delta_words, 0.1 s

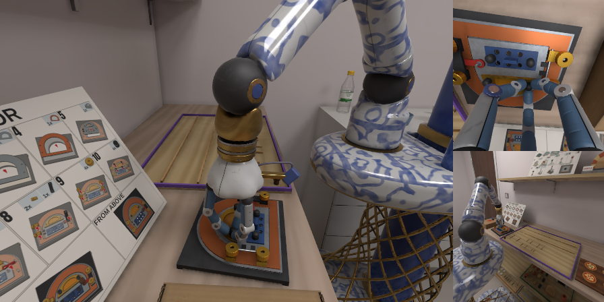R 14 307 327, -2 100 0, -54 -1 -84, 9, tips 0 -13 146, 11 6 146, -11 6 146. Base. Camera 348, 0 42 91, 100 -1 0

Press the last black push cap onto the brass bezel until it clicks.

R right 0 open 2t500499500i501501500m499501500 B500500500
